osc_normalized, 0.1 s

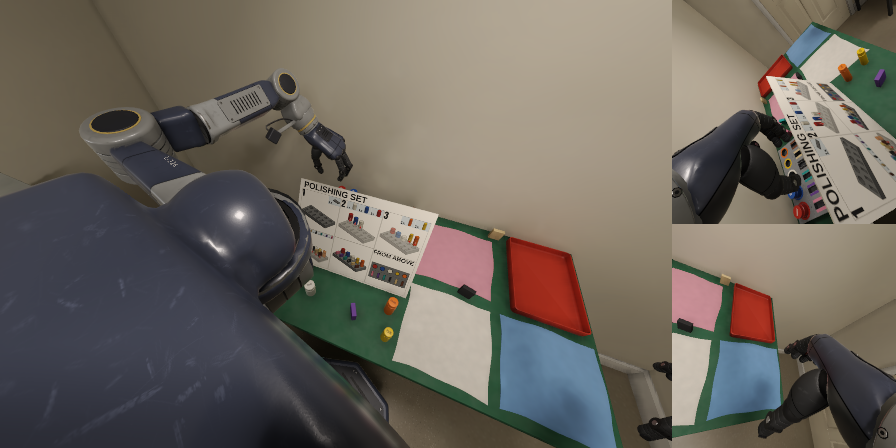R 460 -239 310, 0 0 -100, 100 0 0, 96, tips 15 -12 123, 21 106 124, 4 106 125, -13 107 122, -28 104 102. L 385 475 315, 12 7 -99, -49 87 0, 48, tips 15 -16 125, 24 -78 126, 6 -78 125, -10 -40 66, -21 -39 59. Base. Head 52 52. Camera 80 61 736, 38 48 -79, 79 -62 0

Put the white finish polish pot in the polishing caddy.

[0.001, 0.003, 0.000, 0.000, 0.000, 0.000, -1.00, 0.000, 0.000, 0.000, 0.000, 0.000, 0.000, 0.000, 0.000, 0.000, 0.000, 0.000, 0.000, 0.000, 0.000, 0.000, 0.001, 0.003, -0.002, 0.000, 0.000, 0.000, 0.00, 0.000, 0.000, 0.000, 0.000, 0.000, 0.000, 0.000, 0.000, 0.000, 0.000, 0.000, 0.000, 0.000, 0.000, 0.000, -0.145, -0.107, -0.001, 0.000, 0.000]
